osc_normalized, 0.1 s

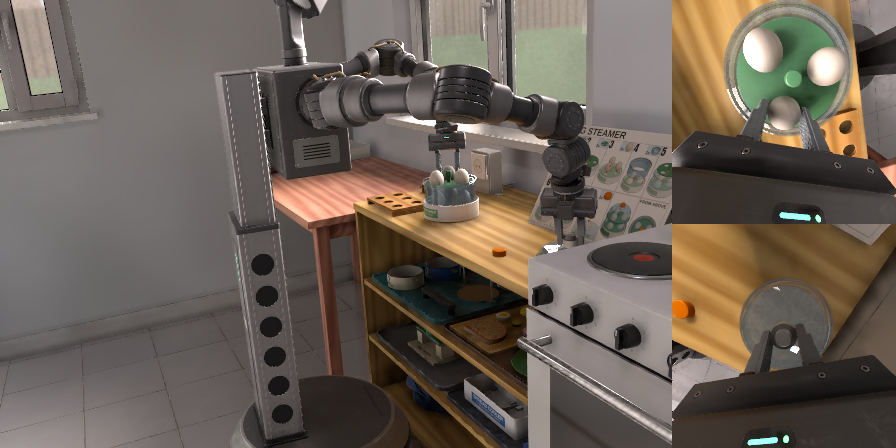R 524 -535 77, 18 18 -97, 72 -69 0, 33. L 505 70 128, -10 -24 -97, -92 40 0, 42. Base. Camera -300 -1758 557, 22 94 -27, 96 -26 -9

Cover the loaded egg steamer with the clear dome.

[0.000, 0.000, 0.000, 0.000, 0.000, 0.000, 0.47, 0.000, 0.000, 0.000, 0.000, 0.000, 0.000, 0.06, 0.000, 0.000, 0.000]
